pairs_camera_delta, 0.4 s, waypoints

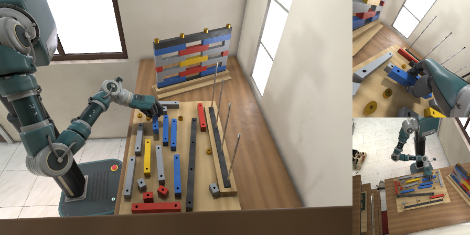R -93 -13 981, 34 66 67, 94 -31 -18, 18, tips 15 29 124, 24 62 125, 7 62 125, -10 40 61, -21 40 56. Base. Camera 743, -2 -72 -70

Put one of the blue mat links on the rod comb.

position x=+51 y=-61 z=-54 rotation rx=+0.2 ry=-0.5 rz=+1.9 grip=-15 thumb thumb_x=+1 thumb_y=+16 thumb_z=-5 index index_x=-1 index_y=-8 index_z=-2 middle middle_x=-1 middle_y=-8 middle_z=-3 ring ring_x=+0 ring_y=+0 ring_z=-3 little little_x=+0 little_y=+1 little_z=-3
